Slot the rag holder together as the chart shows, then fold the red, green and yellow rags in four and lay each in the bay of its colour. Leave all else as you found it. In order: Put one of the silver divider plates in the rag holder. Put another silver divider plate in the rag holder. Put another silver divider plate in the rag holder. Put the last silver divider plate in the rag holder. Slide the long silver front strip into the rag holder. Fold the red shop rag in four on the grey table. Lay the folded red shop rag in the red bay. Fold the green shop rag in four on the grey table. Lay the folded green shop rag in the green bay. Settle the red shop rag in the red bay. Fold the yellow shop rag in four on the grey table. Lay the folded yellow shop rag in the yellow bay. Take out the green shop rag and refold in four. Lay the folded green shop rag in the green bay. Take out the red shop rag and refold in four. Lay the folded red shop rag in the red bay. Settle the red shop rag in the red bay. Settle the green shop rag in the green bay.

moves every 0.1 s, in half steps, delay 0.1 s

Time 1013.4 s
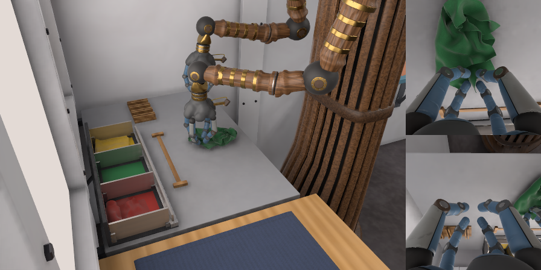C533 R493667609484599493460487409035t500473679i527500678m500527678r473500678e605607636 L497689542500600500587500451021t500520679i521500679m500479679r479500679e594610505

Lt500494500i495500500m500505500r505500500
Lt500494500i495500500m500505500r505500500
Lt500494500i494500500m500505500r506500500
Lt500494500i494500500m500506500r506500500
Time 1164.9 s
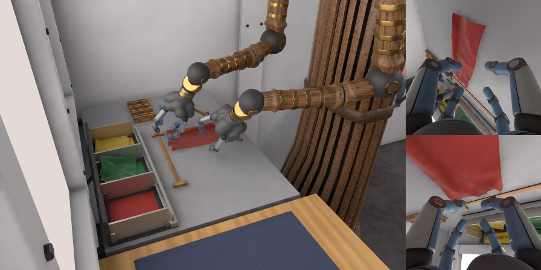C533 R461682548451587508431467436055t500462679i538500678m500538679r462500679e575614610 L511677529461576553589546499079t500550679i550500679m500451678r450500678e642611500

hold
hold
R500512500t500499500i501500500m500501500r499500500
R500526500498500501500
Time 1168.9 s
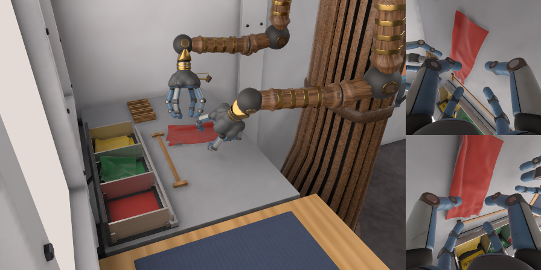C533 R484674566508588452461459418080t500450678i550500679m500549679r450500679e580613622 L508677533461575553588547498079t500550679i550500679m500451678r450500678e639612499

R534502518481476476500 L452490562501508502500
R533504516481478476500 L449494567501508502500
R532512505485480479500 L459506564501506502500
R531518489488484482500 L472516555501504502500
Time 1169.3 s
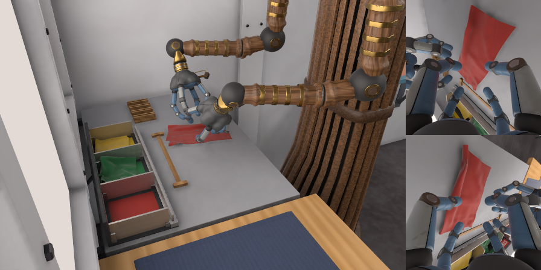C533 R491675569530578444467454418080t500450678i550500679m500549679r450500679e574613615 L497676547464575556588547494079t500550679i550500679m500451678r450500678e626613498

R524522481 L486518536
R514518481 L495514521
R508510487502498499500 L501508509500500500500
hold
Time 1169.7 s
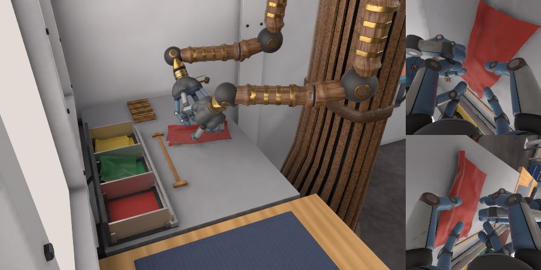C533 R495679565536574444468453418080t500450678i550500679m500549679r450500679e572613614 L495680552464574556588547493079t500550679i550500679m500451678r450500678e622614498

R502500499500500500500
hold
Rt500502500i497500500m500498500r503500500 L503498501t500498500i498500500m500502500r502500500
R502498503500504500500t500501500m500497500 L502500503500504500500
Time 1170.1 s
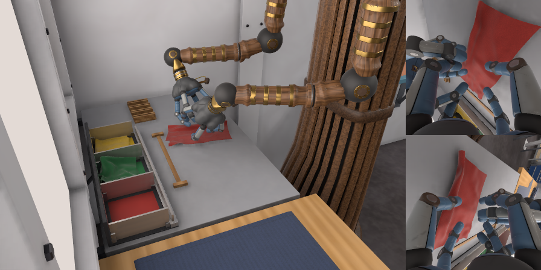C533 R494679565536574444468453418079t500451678i549500679m500549679r451500679e572613613 L495680552464574556588547493079t500549679i549500679m500451678r450500678e622614498

R506500508500510500500t500503499i494500498m500494498r506500498 L503502508500510500500t500496499i494500499m500505499r505500499
R511504517500516500500t500499500i499500500m500499500r501500500 L500504514500518500500t500499500i498500500m500501500r502500500
R515508521500522500500t500503500i496500499m500496499r504500499 L502508521500524500500t500498499i497500499m500503499r503500499
R515518521498524501500t500500501i501500501m500501501r498500501 L501520519500522500500t500500501i501500501m500499501r500500501
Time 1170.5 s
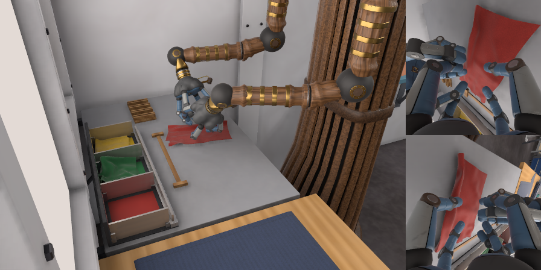C533 R496681568529575440459453422074t500452678i546500678m500546678r454500678e578613619 L495681556471575560586547482073t500547678i546500678m500454678r453500678e617613498

R512528518498520501500t500501500i499500500m500499500r501500500 L503530515502518499500t500499500i497500500m500502500r502500500
R508528512t500500501i502500501m500502501r498500501 L502530506t500497499i495500499m500504499r504500499
R502522503500504500500t500502501i499500501m500499501r501500501 L502524499500504500500t500498500i498500500m500501500r501500500
R502512499t500504501i496500501m500497501r504500501 L503514498t500497501i497500501m500503501r503500501
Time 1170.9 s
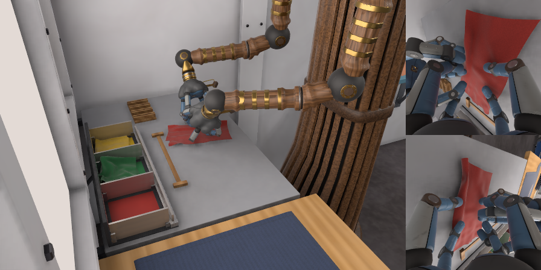C533 R497687571524574437452453426073t500453679i546500679m500546679r454500679e582613623 L495687558477574563585547475067t500543677i542500678m500457678r456500678e612613498

R503504501t500506500i495500500m500495500r505500500 L502504496t500498501i498500501
R502502503t500507500i494500500m500495500r506500500 Lt500498501i496500500m500503500r502500501
R501502504t500506500i494500500m500495500r506500500 L503504498t500497501i495500500m500505500r503501501
R499502503t500506500i495500500m500495500r506500500 L504506495t500497501i495500500m500505500r504501501
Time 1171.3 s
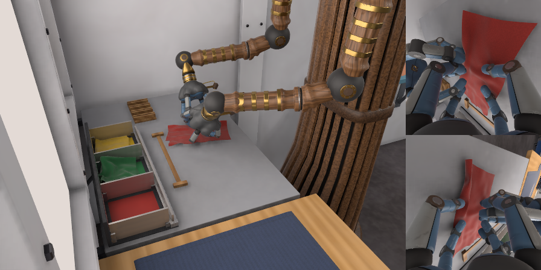C533 R497688572524574437452453426060t500461679i539500679m500540679r460500679e582613623 L495688557477574563585547475060t500538678i539500679m500459679r460499678e612613498

R499502503t500506500i494500500m500495500r506500500 L504506495t500497500i495500500r504501500
R501500502t500506500i494500500m500495500r506500500 L504506495t500497501i495500500m500505500r504501500
R501500502t500506500i494500500m500495500r506500500 L505506494t500497501i495500500m500505500r504501500
R499502503t500506500i494500500m500495500r506500500 Lt500498501i495500500m500505500
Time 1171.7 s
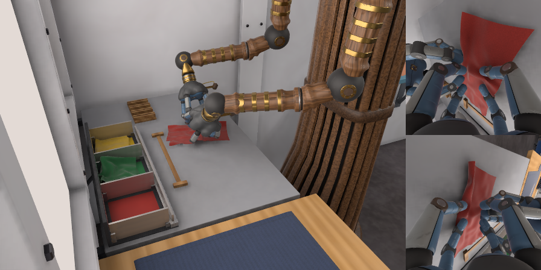C533 R496688572524574437452453426047t500468679i533500679m500535679r467500679e581613623 L495689556477574563585547475047t500531678i534500679m500465679r467498678e612613498

R499502503t500506500i494500500m500494500r506500500 L504504495t500497501i495500500m500505500r503502501
R501502502t500506500i494500500m500494500r506500500 L504506495t500497501i495500500m500505500r503502501
R502502503t500506499i494500499m500494499r506500499 L505506494t500497501i495500500m500505500r503502501
R501502504t500506499i494500499m500494499r506500499 L505506494t500497501i495500500m500505500r503502501
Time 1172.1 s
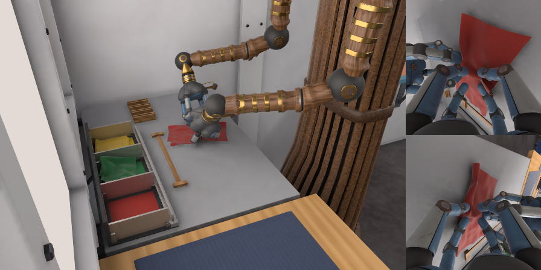C533 R496689573524574437452453426032t500476679i526500679m500528679r474500679e581613622 L496690556477574563584547475035t500525678i528500679m500470679r472498678e612613498

R499502503t500506500i494500500m500495500r506500500 Lt500497501i495500500m500505500r503502501
R499502503t500505500i495500500m500496500r505500500 L504506495t500497501i495500500m500505500r503502501
R501502504t500505500i495500500m500496500r505500500 L505506494t500497501i495500500m500505500r504502501
R502502503t500506500i494500500m500495500r506500500 L505506494t500497501i494500500m500506500r503502501
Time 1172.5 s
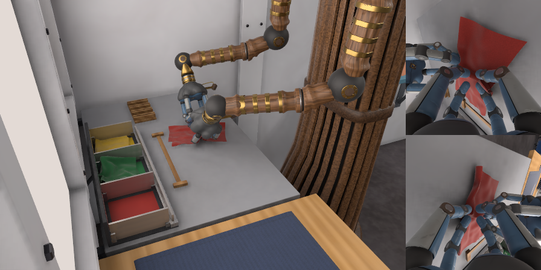C533 R496690574524574437452453426020t500483679i520500679m500523679r480500679e580613622 L496690555477574563584547475024t500519678i522500679m500476679r478498678e613613498

R502502503t500505500i495500500m500495500r505500500 L507506495t500497501i494500500m500506500r503502501
R501502504t500505500i494500500m500495500r506500500 L507506495t500497501i494500500m500506500r504502501
R499502503t500505500i494500500m500495500r506500500 L504506495t500497501i494500500m500506500r504502501
R501502502t500505500i494500500m500495500r506500500 L504506495t500497501i494500500m500506500r504503501
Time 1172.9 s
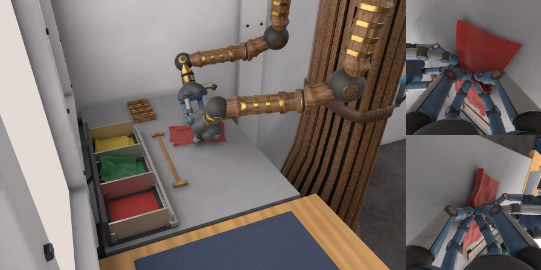C533 R495690575524574437452453426009t500488680i514500680m500517679r485501680e580613621 L496691554477574563584547475011t500514678i516500680m500483680r484497679e613613498

R501500502t500506499i493500499m500495500r508499499 Lt500497500i494500499m500506499r505503500
R501500502t500507499i492500500m500494500r504498498 L505504497t500496500i493500499m500507499r505503500
Rt500509499i491499500m500494499 Lt500496500i493500499m500507499r506504499
Ri489499498m500493499 Lt500496500i492500500r507504499
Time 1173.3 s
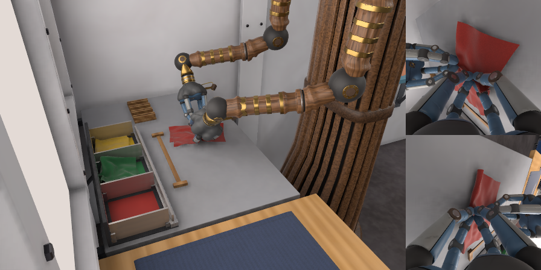C533 R495691576524574437452453426003t500491682i512501683m500513680r486503681e580613621 L496691553477574563584547475005t500511679i512499681m501487681r486496680e613613498

Rt500506498m500491500 Li490501500m499509500r508504499
Rt500504496m500491500 Lt500499499i490501498m499511499r503504498
Rm500489498 L503506501m500512498
Rt500510496i487499494m501490493r509497495 Lt500494497i488500494m500511493r510504495
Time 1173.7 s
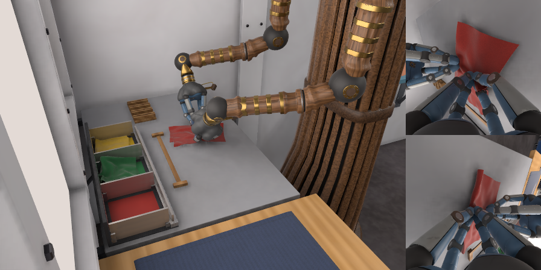C533 R495691575524574437452453426000t500490682i511500684m499510683r486502681e580613621 L496691553477574563584548475003t500511680i510500684m500489684r487496681e613613498

Rt500515494i481500490m501486489r514498492 Lt500490495i482500491m500516488r516504492
Rt500519491i474500486m501481485r520498488 L504504499t500485492i476500486m500522484r522504488
R503498498501504502500t500520489i472499484m501478485r523497487 L503502501498504501500t500485492i474500485m500524484r524505486
R503494498503510501500r522497487 L503498501497508499500
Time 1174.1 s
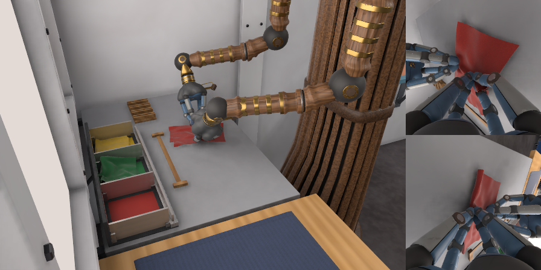C533 R495691575523575437451453426000t500493682i511502684m499509680r486503680e580613622 L496691553478574563584548474001t500510680i509500683m500489682r488495681e613613498

R503492501506518501500 L503494501496516498500
R503490498506524501500 L501490502494526499500t500485491
R505486497507530503500 L498484501492530498500
R505482497507530503500e548488542 L498480501492530498500
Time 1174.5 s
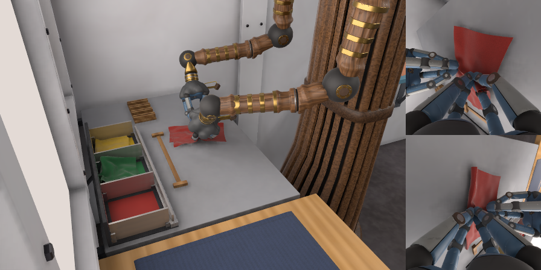C533 R495689575511578438439456434000t500493682i511502684m499509680r486503680e588611628 L497689554489577563579545458001t500510680i509500683m501489682r488495681e606613497

R505464497507522503500 L501462502492522498500
R504446495508510502500 L501446502489510498500
R503448498507504503500 L503448501492504498500
R503464498503500501500 L503464501494502499500
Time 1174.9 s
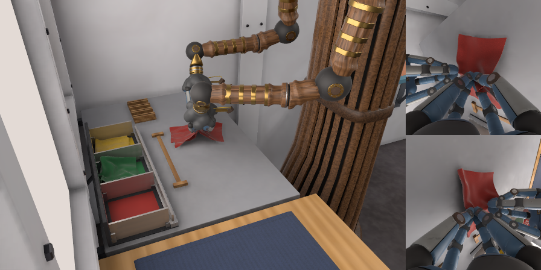C533 R495680575504582442433459438000t500493682i511502684m499509680r486503680e594610634 L497680554496581558574541447001t500510680i509500683m501490681r488495681e602612498

R503482498502500499500 L503482501
L500494500
hold
hold
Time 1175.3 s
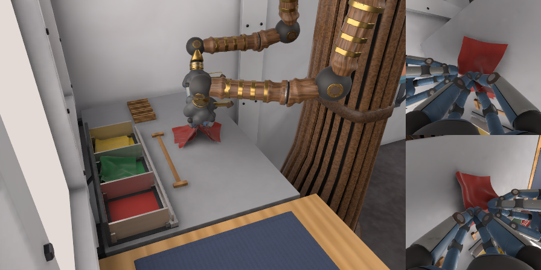C533 R495678575504582443433460438000t500493682i511502684m499509680r486503680e595610634 L497678554497582557574540447001t500510680i510500683m501490681r488495681e602612498

R502498499
hold
R502492496501498502500 L504492495
R503480491501496502500 L506480491498498501500
R504460481501494504500 L508460483498494504500
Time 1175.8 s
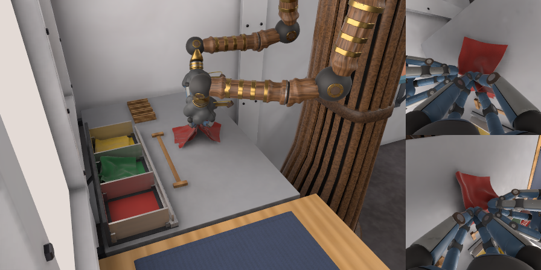C533 R495676574504582443434460437000t500493682i511502684m499509680r486503680e594610634 L497676553496582557574540447001t500510680i509501683m501490681r488495681e603612498

R506438469502492506500 L512438472496490505500
R509430450502488506500 L521430452495488506500
R514438425502488506500 L525438430495488506500
R519458407502488506500 L527460409495490503500
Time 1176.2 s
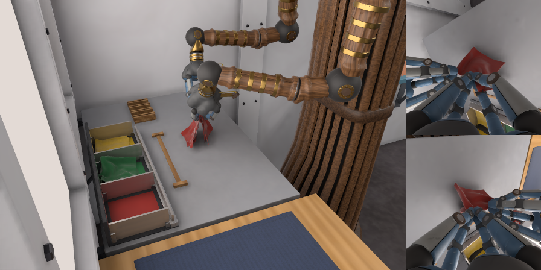C533 R497662563504583445441458431000t500493682i511502684m499509680r486503680e593610633 L500663543487584553577542452001t500510680i509501683m501490681r488495681e613613497

R523482395502490503500 L528482399497492502500
R523496392501492502500 L529496393498492501500
R525498391499492503500 L530500392500492500500
R525498391499492503500 L532500394498492501500
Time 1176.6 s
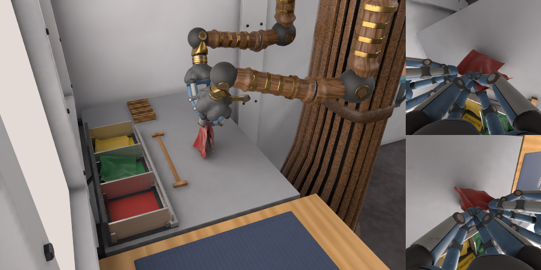C533 R502660540506584446447457427000t500493682i511502684m499509680r486503680e588612628 L506660520482584551579543456001t500510680i509501683m501490681r488495681e621614497

R526498393499492503500 L532502394498492501500
R524498394501492502500 L529502393498492501500
R524498394501494502500 L530500395497494499500
R524498394499494503500 L528500396497494499500
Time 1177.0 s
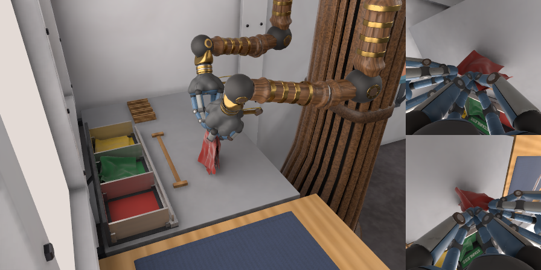C533 R507660516508585447452457424000t500493682i511502684m499509680r486503680e581613619 L513660497479585549581543461001t500510680i510501683m501490681r488495681e625614497

R524498394501492504500 L528500396498492501500
R519498393501492504500 L524500394497492502500
R513500394501492504500 L517500394497492502500
R488506404501494504500 L491506405497494502500
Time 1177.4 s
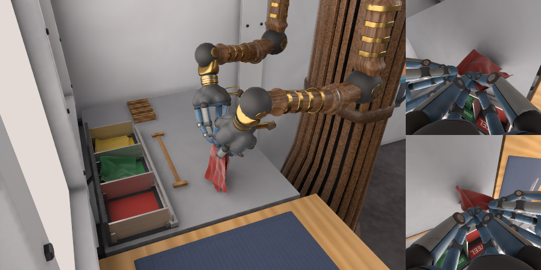C533 R511661493509585449458457420000t500493682i511502684m499509680r487503680e574613605 L518661473474585546583544465001t500510680i510501683m501490681r488495681e624614495

R452510416500498507500 L456512418495496503500
R423514434500498510500 L424516435492496506500
R408518454500500510500 L408518454492498506500
R400518467498502508500 L401518466492498506500
